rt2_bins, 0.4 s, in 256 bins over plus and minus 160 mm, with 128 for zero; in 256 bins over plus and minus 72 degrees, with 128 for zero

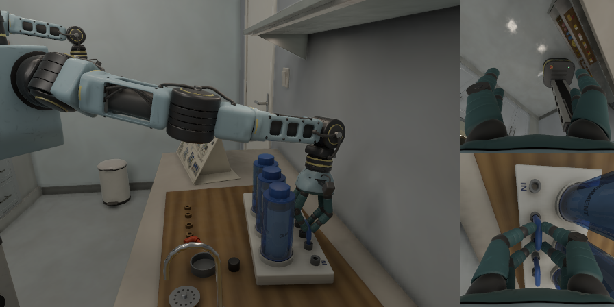R 367 -661 89, -19 3 -98, -57 81 14, 4, tips 18 -8 130, 19 12 130, -19 12 130, -19 -9 130. L 448 319 325, 0 0 -100, 0 -100 0, 112, tips 19 66 131, 19 -66 131, -19 -66 131, -19 66 131. Base. Camera -249 -842 470, 79 52 -32, 55 -84 0

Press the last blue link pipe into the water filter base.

0 128 129 118 128 128 128 255 128 129 127 128 128 128 128 128 128 128 128 128 127 129 128 128 128 128 0 128 128 128 128 128 128 128 128 128 128 128 128 128 128 128
